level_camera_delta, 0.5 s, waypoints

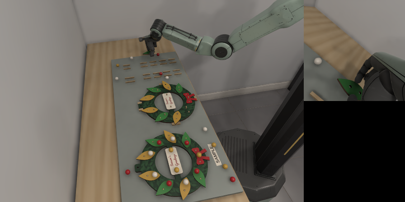R -34 718 1119, -1 100 2, -26 -2 97, 18, tips 23 31 129, 23 82 131, 8 53 78, -14 50 70. Base. Camera 1636, -2 72 69, 100 3 0

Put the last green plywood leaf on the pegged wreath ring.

R562495343500436500485t500502499i500497498m500499500r500500500 B500500500
